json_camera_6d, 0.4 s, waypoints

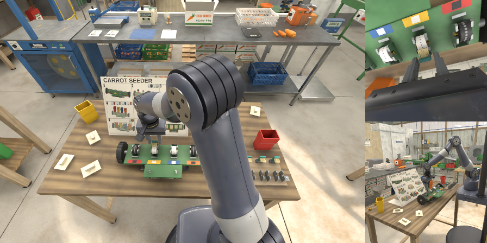R -123 85 724, 1 66 75, -100 -1 2, 35. Base. Camera 715, 0 -65 -76
{"arm": {"position": [-0.123, 0.085, 0.724], "rotation": [-0.017, 0.755, -0.656, -1.000, -0.010, 0.015], "gripper": 0.035}, "base": [0.000, 0.000, 0.000]}

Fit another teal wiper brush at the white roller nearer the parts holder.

{"arm": {"position": [-0.113, 0.066, 0.702], "rotation": [-0.018, 0.757, -0.654, -1.000, -0.010, 0.016], "gripper": 0.035}, "base": [0.000, 0.000, -0.001]}
